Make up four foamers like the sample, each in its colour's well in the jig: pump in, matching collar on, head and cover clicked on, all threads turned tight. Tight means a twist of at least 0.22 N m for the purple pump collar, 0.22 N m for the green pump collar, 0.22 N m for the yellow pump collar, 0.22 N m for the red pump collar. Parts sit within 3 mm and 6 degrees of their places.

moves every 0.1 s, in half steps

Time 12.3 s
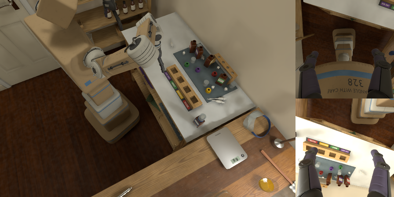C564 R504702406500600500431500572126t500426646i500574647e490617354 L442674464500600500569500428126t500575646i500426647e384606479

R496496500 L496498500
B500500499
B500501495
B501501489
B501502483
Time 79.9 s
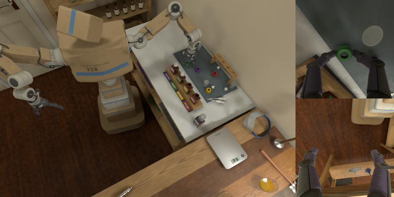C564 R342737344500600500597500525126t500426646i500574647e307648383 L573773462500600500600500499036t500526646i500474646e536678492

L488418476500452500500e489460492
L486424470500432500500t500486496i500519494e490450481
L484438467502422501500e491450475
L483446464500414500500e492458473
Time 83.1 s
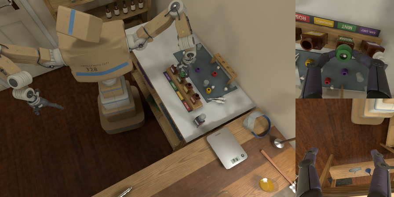C564 R342738343500600500597500525126t500426646i500574647e307648384 L556748420499600500438499578033t500523645i500473646e537659467

L501508503500562500500
L501506503498596499500
L501506503498612499500
L501500503498616499500e489480487
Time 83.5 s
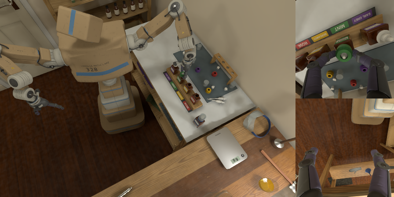C564 R342737343500600500597500525126t500426646i500574647e307648384 L557750419499600501500499600034t500524645i500474646e537658466

L499498502501616498500
L500498500501616498500
L500498500501618498500
L499498502500616500500
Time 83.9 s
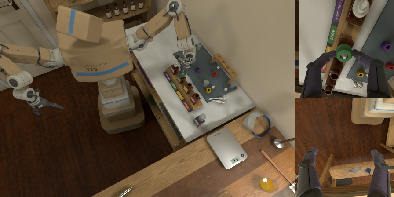C564 R342737343500600500597500525126t500426646i500574647e307647383 L557750419501600501574499567034t500524646i500474646e534654464

L499498502500616500500
L499498502501614498500e500500500
L499498502499616497500
L499498502499618497500e501504503
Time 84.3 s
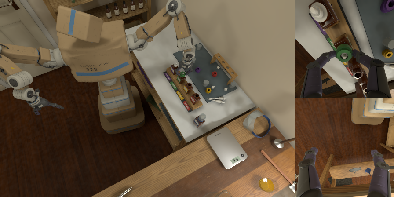C564 R342737343500600500597500525126t500426646i500574647e307647384 L557750419501600500600499492034t500524646i500474646e533653464

L499498502501618498500e502502501
L498498499501616498500
L498498499498616499500
L499498502498614499500e500502504
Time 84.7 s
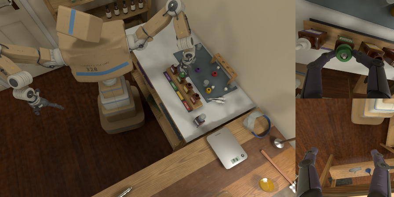C564 R342737343500600500597500525126t500426646i500574647e307647383 L557750419501600499562499421034t500524646i500474646e533653464

L499498502499618497500
L499498502499618497500
L497498501498618499500e502502501
L497498501498616499500e508510506
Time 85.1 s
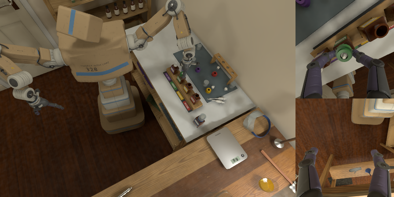C564 R342737343500600500597500525126t500426646i500574647e307647383 L556750419500600498483498401034t500524646i500474646e533652464

L497498501498616499500
L498498504498618499500
L498498504500616500500e503504499
L499498502500616500500
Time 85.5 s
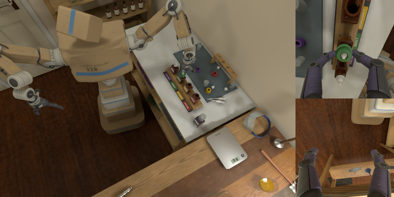C564 R342738343500600500597500525126t500426646i500574647e307647383 L556750419499600498415498447034t500524646i500474646e533653465

L497498501500614500500
L498498504498608499500
L498500504498572499500e491488486
L499498502500528500500
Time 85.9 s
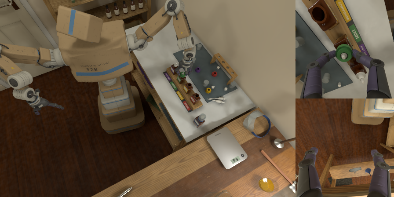C564 R342737343500600500597500525126t500426646i500574647e307647384 L556750419499600499400499505034t500524646i500474646e531651463

hold
hold
L498498504500498500500t500487496i500520494
L498496504500488500500t500496499i500507499
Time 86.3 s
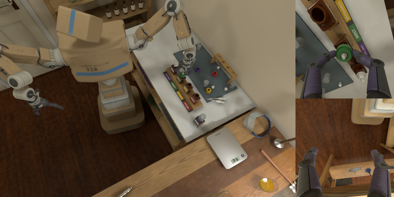C564 R342737343500600500597500525126t500426646i500574647e307647384 L556750419499600499400499504034t500524646i500474646e531650462

L499494502501450498500t500501500i500499500
L500494500501412498500t500503500i500497500
L500494500501390498500t500504500i500495500
L499494502500382500500t500507500i500494500
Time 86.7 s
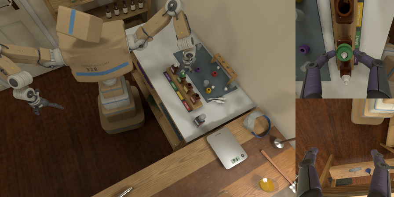C564 R342737343500600500597500525126t500426646i500574647e307647384 L557749419500600500417500444042t500529646i500470646e532652463

L499496502500380500500i500496500
L499498502500380500500i500499500
L499498502500382500500t500501500
L496498503500382500500
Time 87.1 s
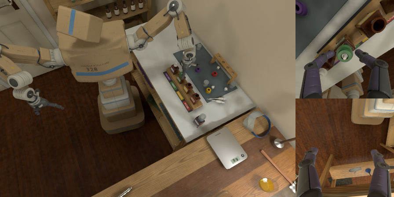C564 R342737343500600500597500525126t500426646i500574647e307647384 L557749419500600499488499401049t500533646i500468646e535655466

L496498503500378500500
L496496503500380500500
L497496501499380502500
L497498501499380502500
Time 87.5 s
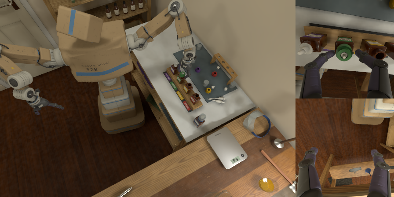C564 R342737343500600500597500525126t500426646i500574647e307647384 L557749419500600499567499426049t500533646i500468646e537658468

L499498502500382500500
L499498502500380500500
L497496501500380500500
L497496501499380502500
